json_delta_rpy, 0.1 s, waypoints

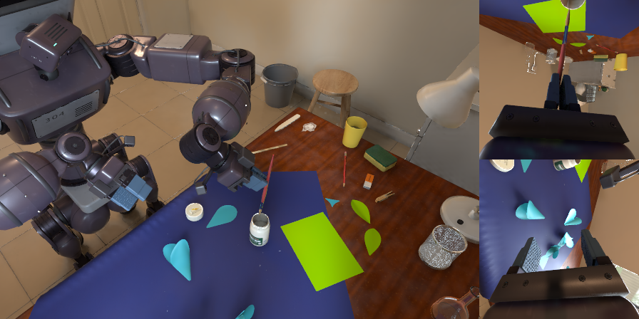R 643 -40 232, 67 31 -67, 61 29 74, 70. L 835 176 256, 58 47 -67, -64 77 -1, 6. Camera 1141 -223 841, -47 51 -71, 73 68 0

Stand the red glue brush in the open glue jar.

{"right": {"position": {"x": 0.0, "y": -0.2, "z": -0.1}, "rotation": {"roll": -0.1, "pitch": 0.0, "yaw": -0.1}}, "left": {"position": {"x": 6.1, "y": 4.7, "z": -38.7}, "rotation": {"roll": -0.2, "pitch": -0.2, "yaw": -0.3}, "grip": 0.00}}
